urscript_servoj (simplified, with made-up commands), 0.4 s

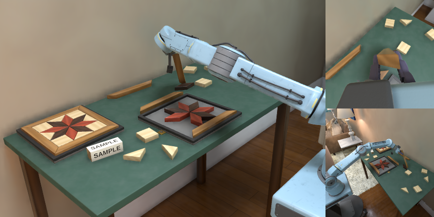R joints -16 72 -63 38 3 52 25, 867 -111 190, 53 -64 -55, -68 -71 18, 29. Torso joints 463. Base. Camera -182 957 659, 65 -62 -44, -70 -71 -4
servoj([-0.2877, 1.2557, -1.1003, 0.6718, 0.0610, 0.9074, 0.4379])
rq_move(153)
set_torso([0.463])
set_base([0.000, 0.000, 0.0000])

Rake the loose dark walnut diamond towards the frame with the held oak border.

servoj([-0.3134, 1.2253, -1.0806, 0.6855, 0.0322, 1.0108, 0.3628])
rq_move(182)
